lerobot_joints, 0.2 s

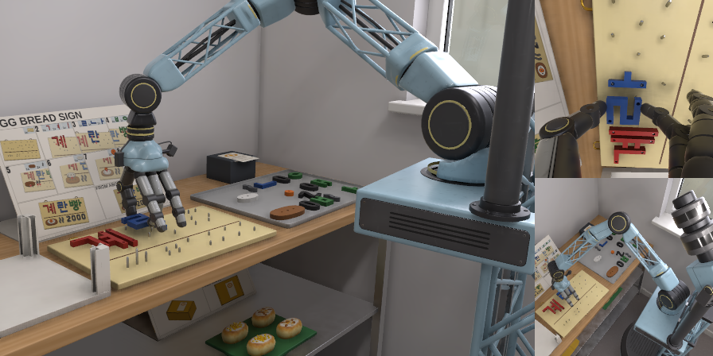R joints 15 55 51 99 -52 53 -114, 715 229 57, 1 1 -100, -99 14 -1, 56, tips 0 -41 176, 30 108 169, 0 39 178, -30 116 165. Torso joints 531. Camera -266 1140 490, 55 -80 -25, -82 -58 3
{"j1.pos": 15.3, "j2.pos": 54.7, "j3.pos": 50.8, "j4.pos": 98.7, "j5.pos": -52.3, "j6.pos": 52.8, "j7.pos": -114.3, "grip.pos": 37, "thumb_x.pos": 0.0, "thumb_y.pos": -41.0, "thumb_z.pos": 176.1, "index_x.pos": 30.3, "index_y.pos": 107.6, "index_z.pos": 169.4, "middle_x.pos": 0.0, "middle_y.pos": 38.6, "middle_z.pos": 178.3, "ring_x.pos": -30.3, "ring_y.pos": 115.7, "ring_z.pos": 164.8, "t1.pos": 531.5}

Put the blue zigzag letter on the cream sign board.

{"j1.pos": 16.0, "j2.pos": 55.1, "j3.pos": 51.1, "j4.pos": 98.8, "j5.pos": -52.1, "j6.pos": 52.2, "j7.pos": -114.9, "grip.pos": 27, "thumb_x.pos": 0.0, "thumb_y.pos": -38.2, "thumb_z.pos": 175.2, "index_x.pos": 30.3, "index_y.pos": 107.6, "index_z.pos": 169.3, "middle_x.pos": 0.0, "middle_y.pos": 33.8, "middle_z.pos": 177.7, "ring_x.pos": -30.3, "ring_y.pos": 116.0, "ring_z.pos": 164.7, "t1.pos": 531.5}
